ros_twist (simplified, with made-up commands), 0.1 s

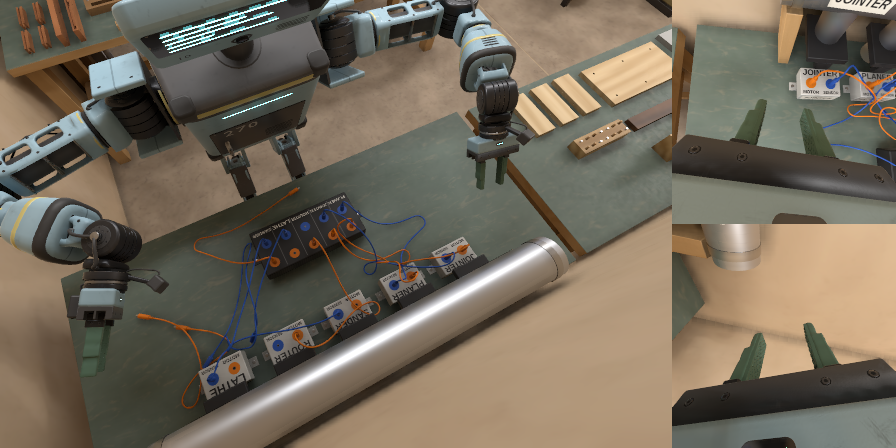R 557 -441 339, 90 -42 -12, 27 31 91, 50. L 525 463 199, 61 -11 -79, -18 -98 0, 44. Base. Camera 725 -95 935, -34 19 -92, 45 89 2

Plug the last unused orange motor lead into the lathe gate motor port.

right_twist: {linear: {x: -0.103, y: -0.096, z: -0.190}, angular: {x: 0.77, y: 0.60, z: -0.58}}
right_gripper: {position: 0.050}
left_twist: {linear: {x: 0.000, y: 0.000, z: 0.000}, angular: {x: 0.00, y: 0.00, z: 0.00}}
left_gripper: {position: 0.044}
cmd_vel: {linear: {x: 0.000, y: 0.000}, angular: {z: 0.00}}
